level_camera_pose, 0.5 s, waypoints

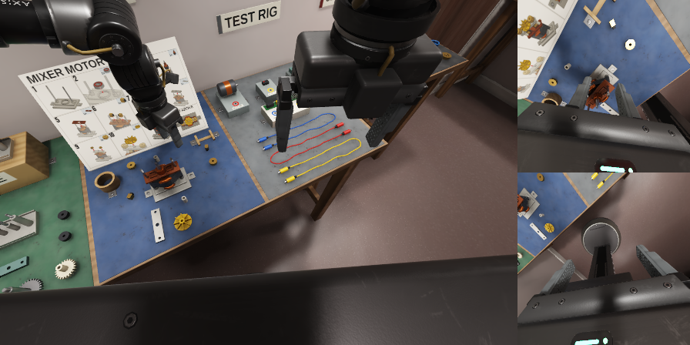R 90 217 186, 0 100 0, 100 0 7, 110. L -240 465 398, 0 100 0, 82 0 -57, 44. Base. Camera 621, 0 85 53, 100 0 0
R523554297500600500600500507110 L440616350500600500582500443044 B500500500

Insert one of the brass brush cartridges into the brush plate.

R523554296 L449629363500600500600500500044
